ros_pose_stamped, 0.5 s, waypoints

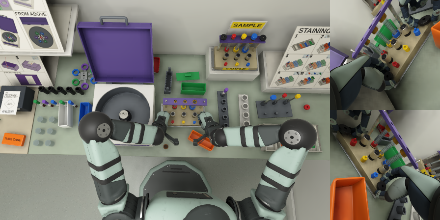R 425 -84 43, 0 1 -100, 97 23 0, 27, tips 13 19 104, 20 59 105, 5 59 105, -8 34 55. L 421 88 44, 0 -2 -100, -98 19 0, 26, tips 13 -20 105, 20 -59 105, 5 -58 106, -8 -34 55. Base. Camera 228 81 1036, 25 1 -97, 4 -100 0
right_pose: {position: {x: 0.4253, y: -0.0839, z: 0.0432}, orientation: {x: -0.622, y: -0.783, z: -0.001, w: 0.003}}
right_gripper: {position: 0.0267}
right_thumb: {thumb_x: 0.0126, thumb_y: 0.0194, thumb_z: 0.1043}
right_index: {index_x: 0.0197, index_y: 0.0585, index_z: 0.1053}
right_middle: {middle_x: 0.0051, middle_y: 0.0590, middle_z: 0.1053}
right_ring: {ring_x: -0.0082, ring_y: 0.0341, ring_z: 0.0552}
left_pose: {position: {x: 0.4215, y: 0.0885, z: 0.0436}, orientation: {x: 0.636, y: -0.772, z: 0.004, w: 0.006}}
left_gripper: {position: 0.0263}
left_thumb: {thumb_x: 0.0130, thumb_y: -0.0195, thumb_z: 0.1046}
left_index: {index_x: 0.0201, index_y: -0.0589, index_z: 0.1054}
left_middle: {middle_x: 0.0052, middle_y: -0.0580, middle_z: 0.1056}
left_ring: {ring_x: -0.0083, ring_y: -0.0339, ring_z: 0.0554}
base: {forward: 0.0000, left: 0.0000, turn_left: 0.000}

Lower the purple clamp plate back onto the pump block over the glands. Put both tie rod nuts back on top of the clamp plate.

right_pose: {position: {x: 0.4252, y: -0.0839, z: 0.0431}, orientation: {x: -0.622, y: -0.783, z: -0.001, w: 0.004}}
right_gripper: {position: 0.0077}
right_thumb: {thumb_x: 0.0132, thumb_y: 0.0246, thumb_z: 0.1035}
right_index: {index_x: 0.0198, index_y: 0.0535, index_z: 0.1051}
right_middle: {middle_x: 0.0051, middle_y: 0.0541, middle_z: 0.1053}
right_ring: {ring_x: -0.0082, ring_y: 0.0341, ring_z: 0.0553}
left_pose: {position: {x: 0.4213, y: 0.0885, z: 0.0439}, orientation: {x: 0.636, y: -0.772, z: 0.004, w: 0.006}}
left_gripper: {position: 0.0076}
left_thumb: {thumb_x: 0.0126, thumb_y: -0.0220, thumb_z: 0.1044}
left_index: {index_x: 0.0201, index_y: -0.0507, index_z: 0.1054}
left_middle: {middle_x: 0.0052, middle_y: -0.0537, middle_z: 0.1053}
left_ring: {ring_x: -0.0082, ring_y: -0.0340, ring_z: 0.0547}
